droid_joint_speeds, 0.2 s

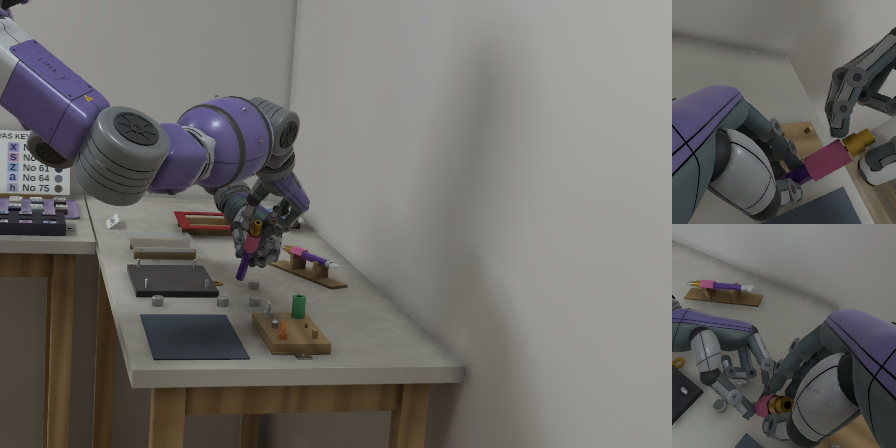R joints 65 28 -59 89 70 -61 36, 484 19 168, -38 43 -82, 90 40 -20, 21, tips 15 29 125, 24 64 125, 6 65 125, -10 40 62. L joints 40 31 -34 78 91 -54 18, 478 61 110, -34 -82 -45, -93 23 28, 7, tips 15 -35 123, 25 -57 126, 7 -57 125, -10 -42 56. Torso joints 514. Base. Camera 217 -1682 528, 22 96 -20, 97 -21 8

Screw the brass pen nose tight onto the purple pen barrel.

[0.00, -0.10, 0.11, -0.41, 0.96, 0.12, -2.75, 0.79, 0.000, 0.000, 0.000, 0.000, 0.000, 0.000, 0.000, 0.000, 0.000, 0.000, 0.002, 0.005, 0.00, 0.00, 0.00, -0.01, 0.01, 0.00, -0.01, 1.00, 0.000, 0.000, 0.000, 0.000, 0.000, 0.000, 0.000, 0.000, 0.000, 0.000, 0.000, 0.000, 0.000, 0.000, 0.000, 0.00]
